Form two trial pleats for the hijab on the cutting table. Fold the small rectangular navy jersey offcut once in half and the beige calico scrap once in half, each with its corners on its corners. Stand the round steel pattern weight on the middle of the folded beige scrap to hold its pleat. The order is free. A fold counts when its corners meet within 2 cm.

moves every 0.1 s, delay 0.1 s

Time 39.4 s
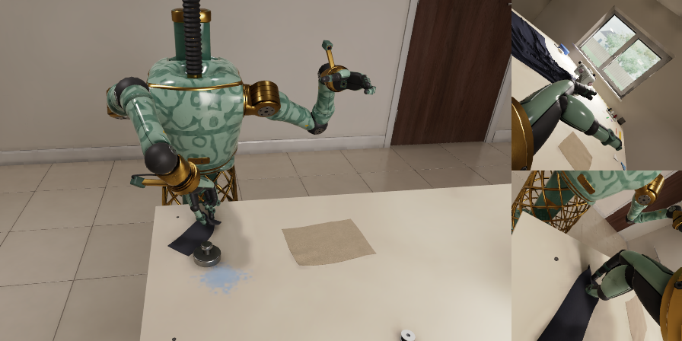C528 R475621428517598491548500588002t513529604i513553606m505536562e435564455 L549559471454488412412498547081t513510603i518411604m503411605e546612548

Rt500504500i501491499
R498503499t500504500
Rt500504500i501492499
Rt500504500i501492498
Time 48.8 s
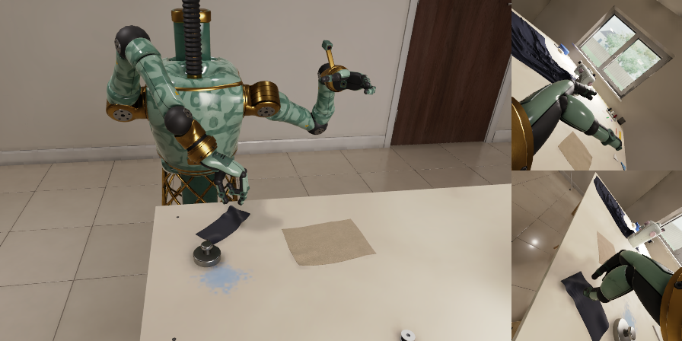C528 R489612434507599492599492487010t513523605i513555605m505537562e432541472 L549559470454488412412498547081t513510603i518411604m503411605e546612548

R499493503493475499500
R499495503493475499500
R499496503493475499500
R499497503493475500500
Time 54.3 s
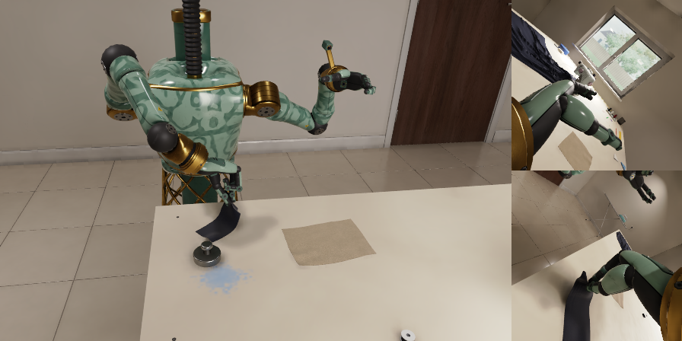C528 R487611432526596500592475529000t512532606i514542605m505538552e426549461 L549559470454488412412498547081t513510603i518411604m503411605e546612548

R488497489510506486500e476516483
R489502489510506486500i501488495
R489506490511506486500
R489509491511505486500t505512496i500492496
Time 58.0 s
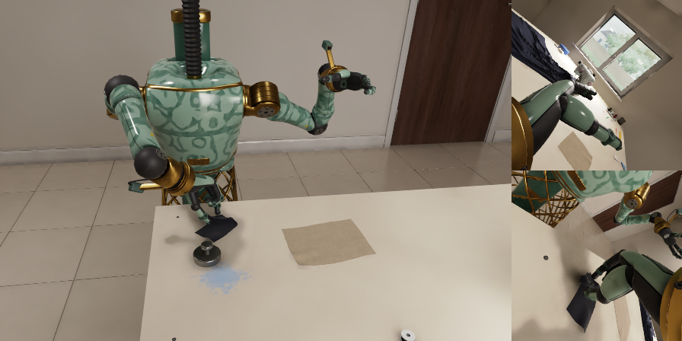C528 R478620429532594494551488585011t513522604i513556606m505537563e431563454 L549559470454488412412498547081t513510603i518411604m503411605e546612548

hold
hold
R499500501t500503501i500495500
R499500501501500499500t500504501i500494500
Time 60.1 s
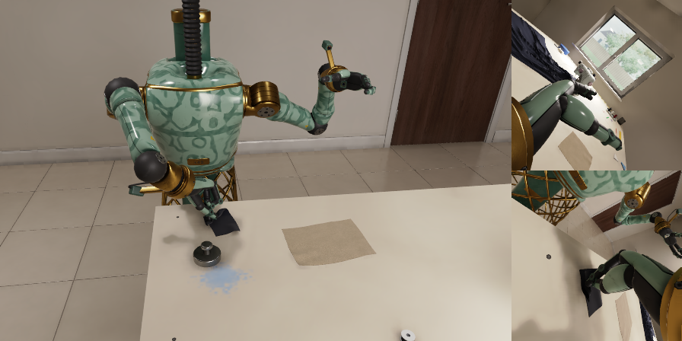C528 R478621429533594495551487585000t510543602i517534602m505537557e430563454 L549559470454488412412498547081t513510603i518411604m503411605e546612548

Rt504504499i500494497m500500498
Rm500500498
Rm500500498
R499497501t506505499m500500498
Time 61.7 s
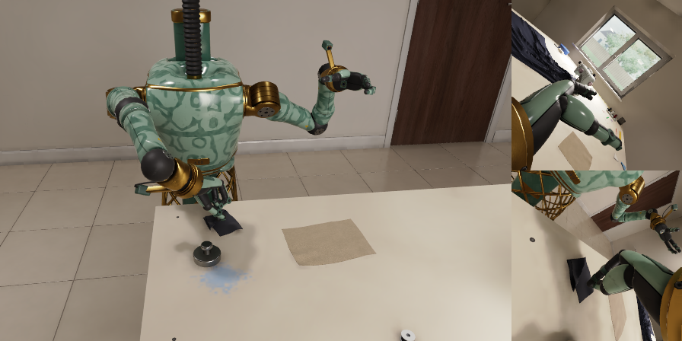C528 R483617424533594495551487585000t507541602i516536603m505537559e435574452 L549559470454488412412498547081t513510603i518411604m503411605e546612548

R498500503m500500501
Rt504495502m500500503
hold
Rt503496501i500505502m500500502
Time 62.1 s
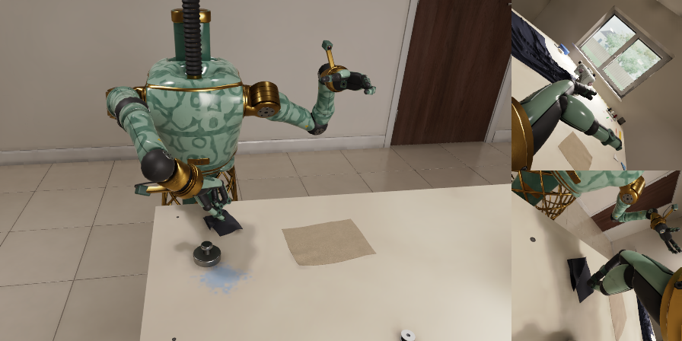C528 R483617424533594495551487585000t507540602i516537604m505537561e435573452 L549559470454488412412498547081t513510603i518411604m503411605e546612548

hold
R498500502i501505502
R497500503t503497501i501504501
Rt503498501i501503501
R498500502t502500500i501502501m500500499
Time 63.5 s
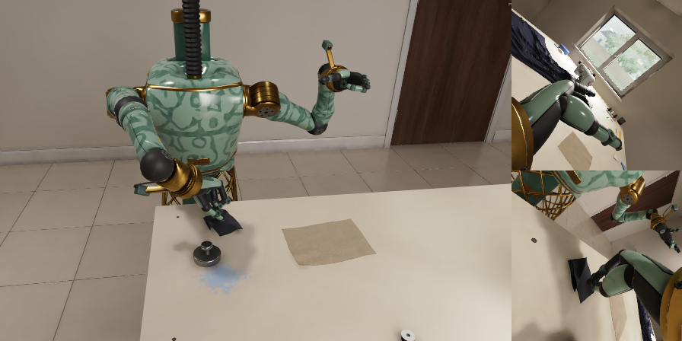C528 R482617424533594495551487585000t508539601i517538604m505537559e435572452 L549559470454488412412498547061t513510603i513412604m505462570e546612548

Lm500502494
Lm500501496
R498499502500501500500t502498500 L498500500500500499500t500496501i500504501
R497497503501504499500t501495501i500506502 L493503497500503495500t500488501i500512501
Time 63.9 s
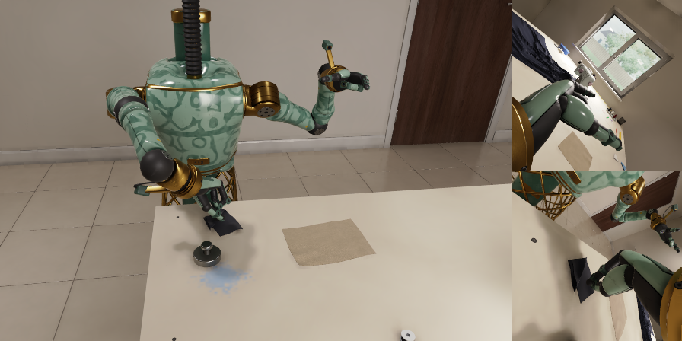C528 R482617424533594495551487585000t508540602i518537604m505537559e434572452 L549559470453489412412498547058t513510604i513414605m505464563e546612548

R496494504504508498500t502489501i500512503m500500502 L488507492501506490500t500488501i500512501
R494492505507512496500t501486502i499516503m500500503 L483512487502509485500t500487500i500509499
R493491506508516495500i499515502 L479515484502511481500t500489500i500508499
R493492506509518495500t501494501i499510501e479478504 L476517481502512478500t500488500i500510500
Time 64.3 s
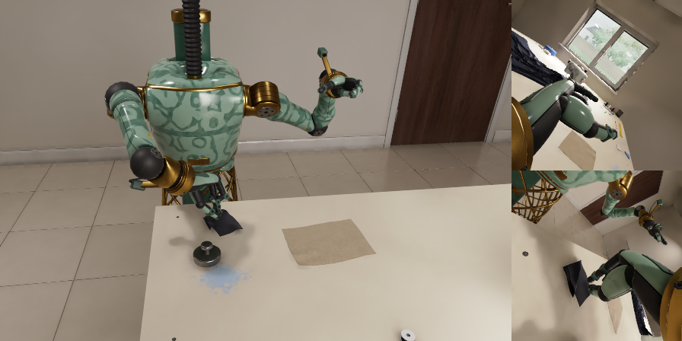C528 R481614425537593497565477573002t509527603i517548607m505536562e429562454 L542565465441502419420515558036t513494605i513428605m505464563e547613546

R492493506510518495500i499507500e478483503 L473519478502514476500t500488500i500512500
R492494507510517495500t502499500i499504499e480486504 L472521477502515475500t500490500i500512500
R493495507509517495500i499504499e481487505 L472521478502514475500t500491500i500513500
R493495507509517495500t501500500i498501498 L471521478503514475500t500491500i500513500
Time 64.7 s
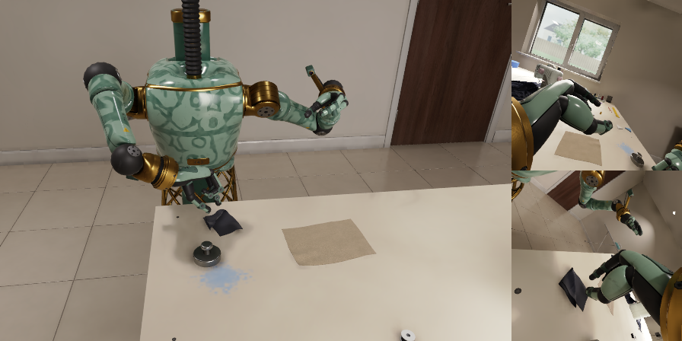C528 R478612428543590499578464551006t510525603i516552607m505537562e421556455 L531573456431525432442537572018t513483605i513440606m505464563e550611543

R492496507509517495500t501500501 L471521477503515475500t500490500i500506500
R493498506508515496500 L471522477502515475500t500496500i500503499
R494498506507513496500i499500500 L470522477502514475500t501490497i502512496m500500498
R495499505505509497500t501501500 L470522477502514474500t499497500i500502500m500499500
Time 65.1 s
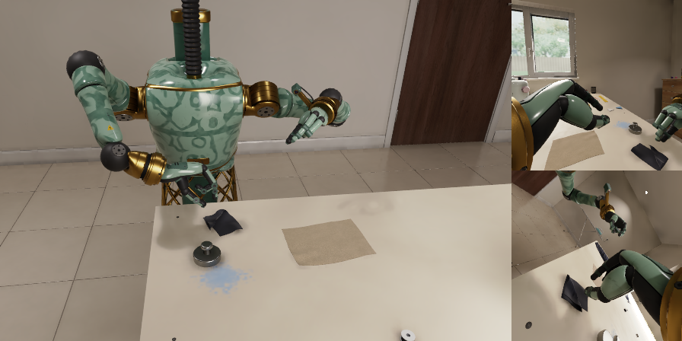C528 R476610430549587499585452523007t511525604i514553606m505537562e411550458 L517586444434557451481551584002t513473604i513452605m505464562e560596532

R496499503503506498500 L470523478502514474500t500492498i501506498m500500499
R498500502502503499500 L470524478503514475500t502481492i503515492m500500498
L469524477502514475500t500499500i500501500m501500500
L468524477502514475500t500499500i500501501m500500497
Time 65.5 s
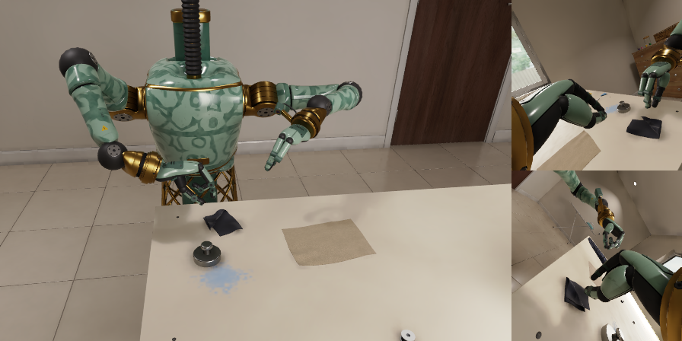C528 R475610431551586499585450516006t512526604i513553606m505537562e409550459 L504597434453581466520547586000t513466603i514457603m505464561e561575514

L468524478502514476500t500502501i500498501m500500497
L471522481502513478500t500503501i499495501m500500502
L476519484501511482500i499495501m500500503
L482514489501507487500
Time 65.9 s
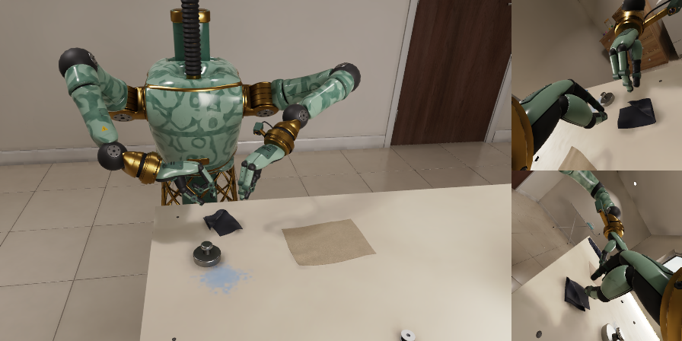C528 R475610431551586499585450516006t512526604i513553606m505537562e409550459 L494607426474594476548534581000t513468604i514454605m505464561e554563498

L488509494500505491500
L493504497
hold
L499500502500500500500
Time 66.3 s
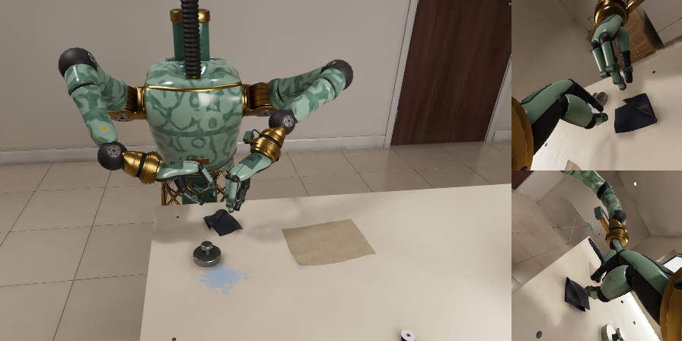C528 R475610431551586499585450517006t512526604i513553606m505537562e409550459 L490611423483596478557528578000t513470604i513452605m505463562e547559489

hold
L499500501
hold
hold
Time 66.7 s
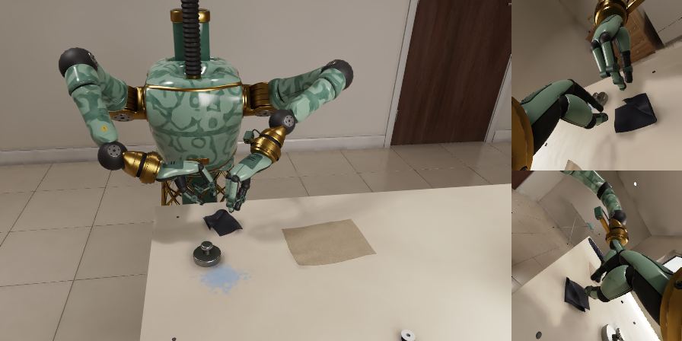C528 R475610431551586499585450517006t512526604i513553606m505537562e409550459 L490610423483596478557528578000t513470604i513452605m505463562e547559489

hold
R500499501 L498500502
R500499500 L498500503
hold
hold
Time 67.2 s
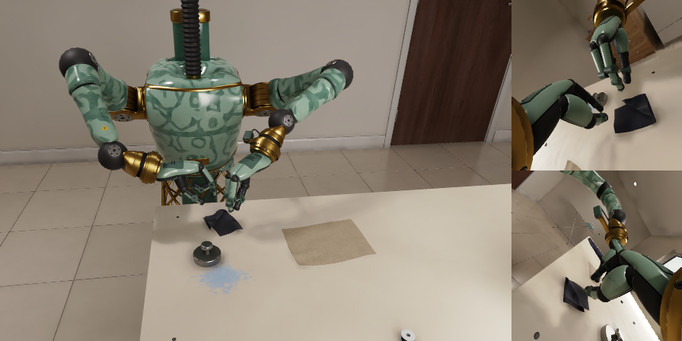C528 R475610431551586499585450517006t512526604i513553606m505537562e409550459 L490610424483596478557528578000t513470604i513452605m505463562e547559489

hold
Rt504502500i499504500m500500501
Rt524512498i499518501m499502514
Rt539527487i502545493m498523537
Rt538540474i507557480m498566537
Rt518546464m499583512
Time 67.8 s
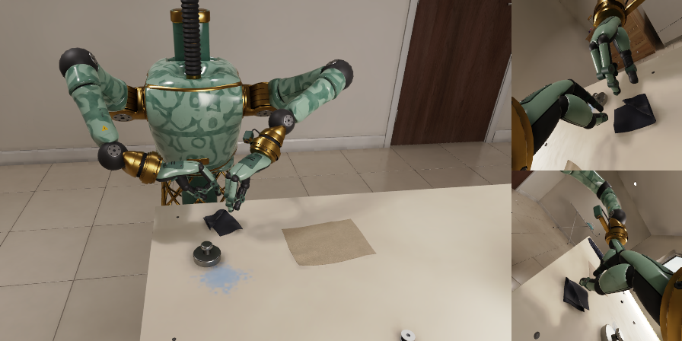C528 R475610431551586499585450517008t535536603i513573607m504539580e409550459 L490610424483596478557528578000t513470604i513452605m505463562e547559489

Rt497538469i507525482m500569485
Rt491522481
Rt493508494i502501499m501514489
Rt499495504i496481515m500494503
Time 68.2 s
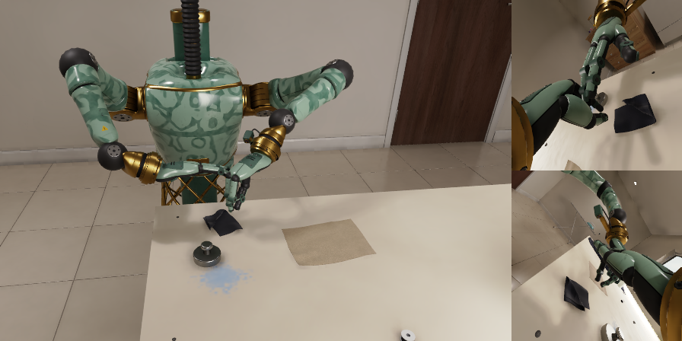C528 R475610430551586499585450516021t552583565i521618584m503616596e409550459 L490610424483596478556528578000t512470604i513452605m505463562e547559490

Rt495483510i492454524m499454508
Rt485471510i494433518m501425485
Rt475464501i498442506m502435465
Rt477470495i500465498m505466460
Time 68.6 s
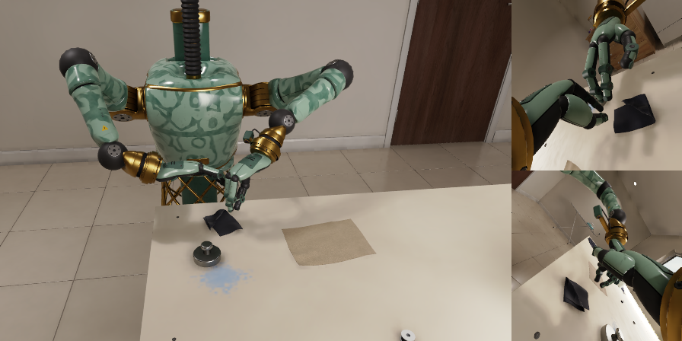C528 R475610431551586499585450516000t540565575i514565608m501555595e409550459 L490610424483596478557528578000t513470604i513452605m505463562e547559489

Rt483479494m503491477
Rt492490497i500496499m500498492
Rt495495498m500499497
R500504501 L497503501
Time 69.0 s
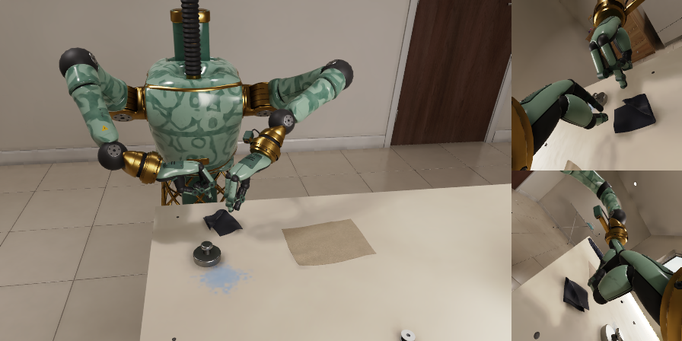C528 R475610431551586499585450517000t520539569i514542605m506537563e409550459 L490610424483596478557528578000t513470604i513452605m505463562e547559489

R500511502t498499499 L495509501
R500516502t499499499 L495515500
R501519501t499500499 L495518500
R501518501 L496517500
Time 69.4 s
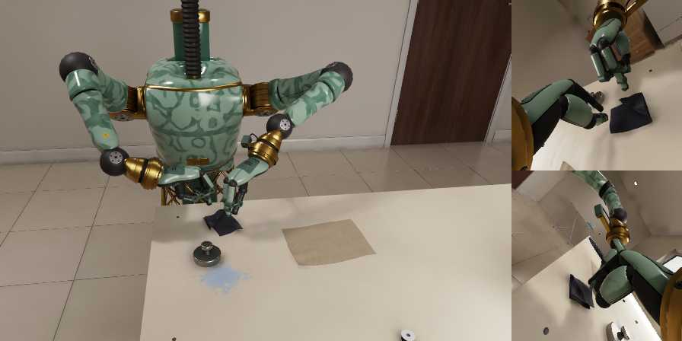C528 R476615431551586499585450516000t518537568i514541605m505536562e409554456 L489615423483596478557528578000t513470604i513452605m505463562e547562486

R500514502 L497513501
R499510502 L498509501
R499506501 L499505502
Re499506497 L499503502
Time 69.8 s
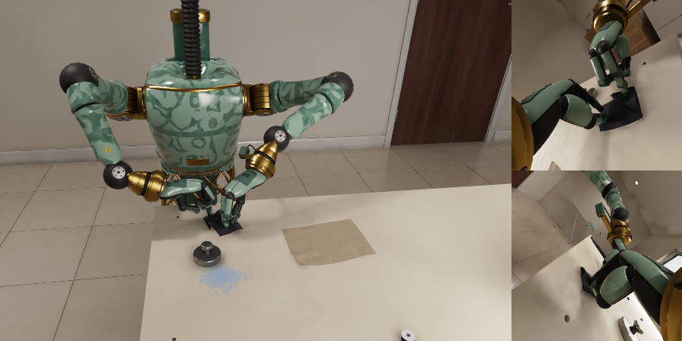C528 R476621431551586499585450517000t518537568i514541605m505536562e410557454 L488620423483596478557528578000t513470604i513452605m505463562e547566485

L499502501
hold
Lt500501501
hold
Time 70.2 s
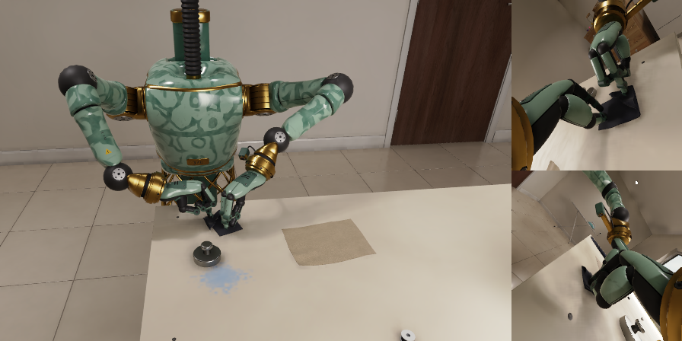C528 R476621431551586499585450516000t518537568i514541605m505536562e409557454 L488621423483596478556528578000t513468604i513452605m505463562e547566485

R498501502500502500500 Lt500502501
R497501503500505500500
R495501504500508500500i500499500 Lt500503501
R493501505500510500500
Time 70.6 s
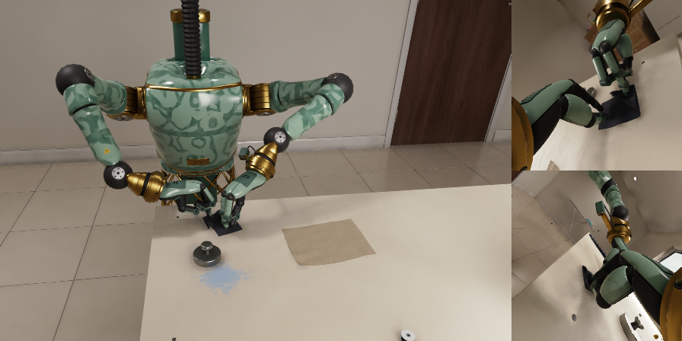C528 R475621432551586495586450510000t518537568i514541605m505536562e406556455 L488621423483596478556528578000t513468604i513452605m505463562e547566485

R492501506500512500500 Lt500504501
R492501506500512500500
R492502505500512500500i500498499
R493502505500513500500i500497499 Lt500504501
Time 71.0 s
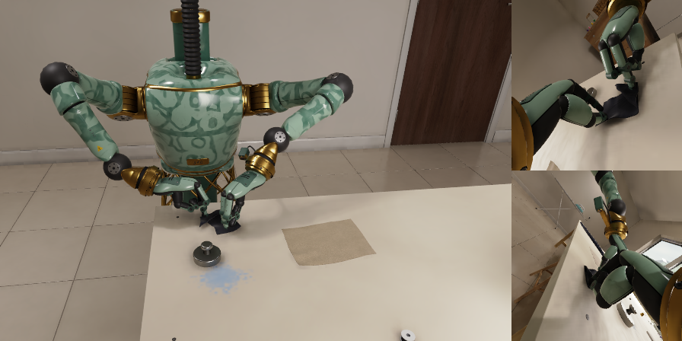C528 R472622433549586487586450496000t518537568i514542605m505536562e399557456 L488620423483596478557528578000t513468604i513452605m505463562e547566485

R493502505500513500500 Lt500505501
R492502505500512500500i501495499
R492502503500512500500i501494498
R494501502500511500500i501495498
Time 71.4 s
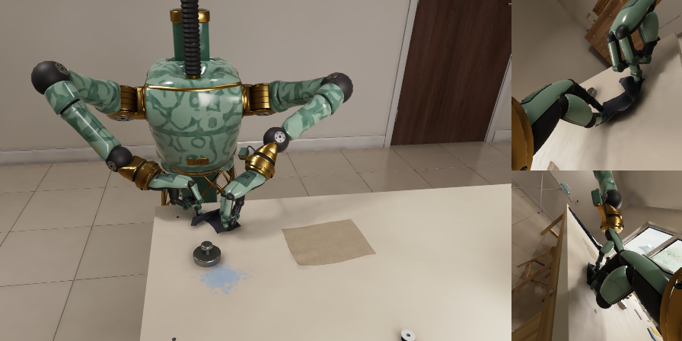C528 R468622435546586477583449477000t518537568i515540605m505536562e395555458 L488620423483596478557528578000t513469604i513452605m505463562e547566485

R496501501499508501500 Lt500505501
hold
hold
Ri500501500
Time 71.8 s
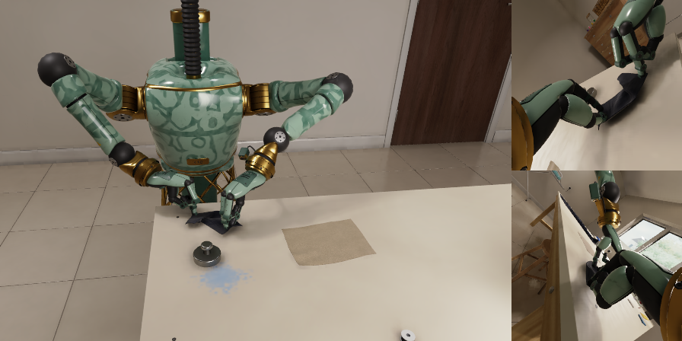C528 R467622435543586473582450472000t518537568i515538604m505536562e397553459 L488620423483596478556528578000t513469604i513452605m505463562e547566485

hold
Lt500505501
Ri499502501
Ri499500500
hold
Ri500500499
hold
Ri500501500 Lt500506501
Ri500499500
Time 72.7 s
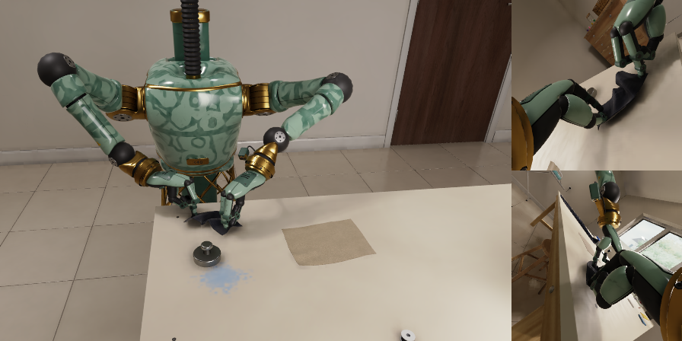C528 R467622435543586473582450472000t518537568i515539604m505536562e397553459 L488620423483596478556528578000t513470604i513452605m505463562e547566485

Lt500506502
Ri500501500 Lt500499500i500503499
Ri500501500 Lt500493498i501507498m500500498
Lt501488496i502512496m500500497
Ri499502501 Lt500502501i500497501m500500501
Ri499503501 Lt500505502m500500502
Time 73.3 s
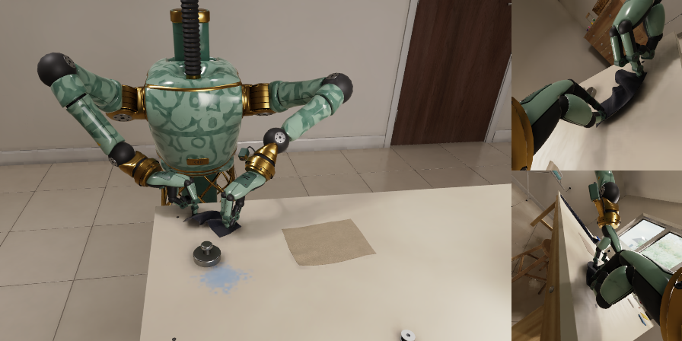C528 R467622435543586474582450472000t518537568i515540604m505536562e397553459 L488621423484596478556528578000t513465603i514457604m505463560e547566485

Lt500506502i499496501
Ri500498499 Lt500506501
R500501501 Lt500506501
Lt500506501
Ri500499500
hold
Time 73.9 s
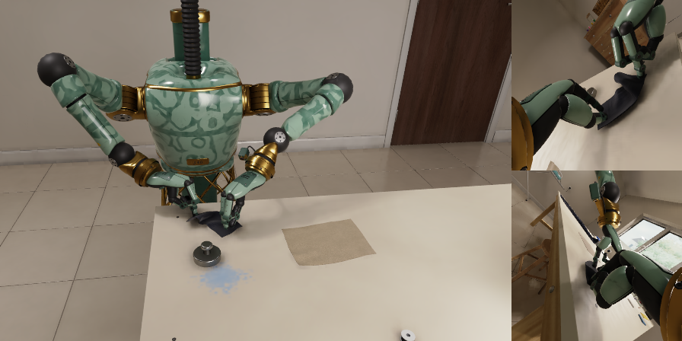C528 R467622435543586473582450472000t518537568i514541605m505536562e397553459 L488621423483596478557528578000t513469604i513452605m505463562e547566485

Lt500505501
R499501500 L500502501500498500500
R497501500 L500502501500494500500t500506502
R494501500501499499500 L500502501500490500500
R491502500 L500502501500489499500
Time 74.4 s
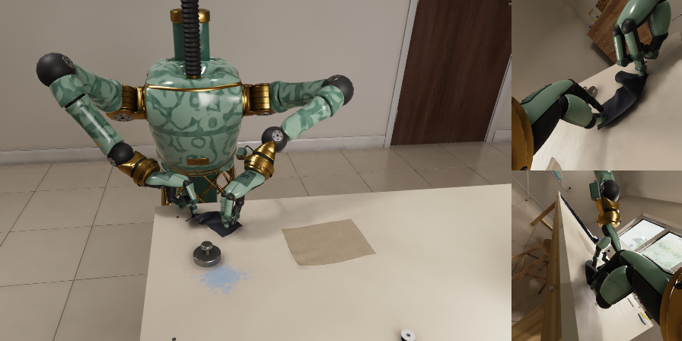C528 R466622435544586474582450472000t518537568i514541605m505536562e395553460 L488620423485596476550528582000t513469604i513452605m505463562e548568484

R490502498500498500500 L500502500500490499500
R491501495i500497499 L500502500500490500500
R493502492500497500500 L500503501500489500500
R495502491500496500500i501496498 L500503501501489500500
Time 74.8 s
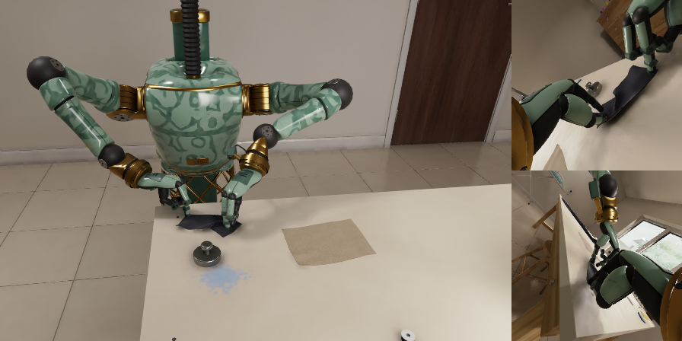C528 R462622433545586476583450475000t518537568i514542605m505536562e389556460 L488620423490596474536528589000t513469605i513452605m505463562e547570483

R496502489500496500500 L500502500501490500500
R497502489500497500500 L500502500500490500500
R497502489500497501500i499500500 L500503501500489500500t499506501
R498502489500496501500i500496499 L500503501500489500500
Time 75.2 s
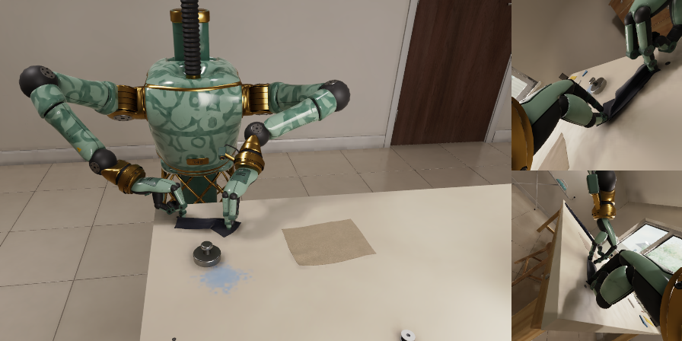C528 R461622429546586479584450479000t518537568i514541605m505536562e385560460 L488620423494596473522528594000t513469605i513452605m505463562e545569480

R499501490500496500500i500499500 L501502501500490500500
R499501491500497500500i500496499 L501502501500490500500
R500502493i501495498 L501503501500491500500
L500503501
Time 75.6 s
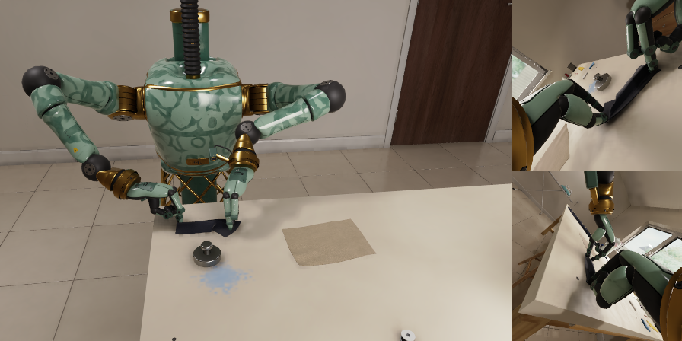C528 R461622425547586481585450483000t518537568i514541605m505536562e388560459 L488620423497596472509528596000t513470605i513452605m505463562e542569478

hold
Ri501495498
R499502500
L500500500
L500495500
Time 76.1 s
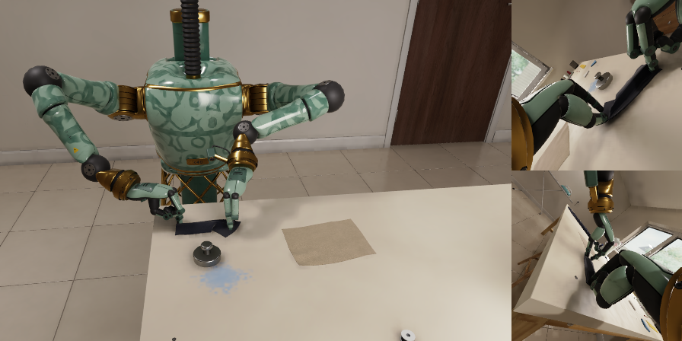C528 R461622425547586481585450483000t518537568i515540604m505536562e388559459 L489620423498596472507528596001t513471605i513452605m505463562e541569477

L499491499501501499500t500503500
L496488496502504499500t500498499
Ri500495498 L494490492502506499500t501496499
L494496489503507500500
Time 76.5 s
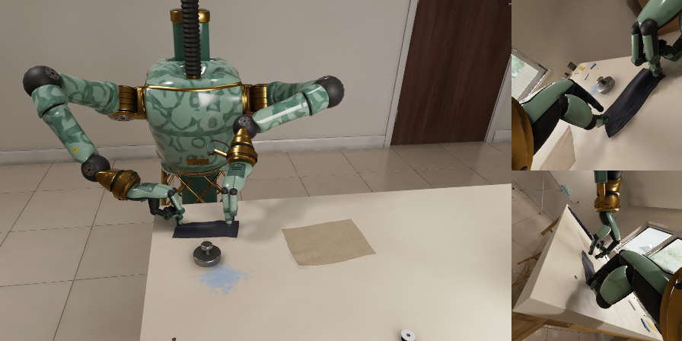C528 R461622425547586481585450483000t518537568i515540604m505536562e388559459 L488616421497597475511525596003t512473605i513452605m505463562e541566478

L494503489503507500500t500497500
Ri501494498 L494508491502506499500
L496511494502504499500
Ri500496499 L498510497501502500500
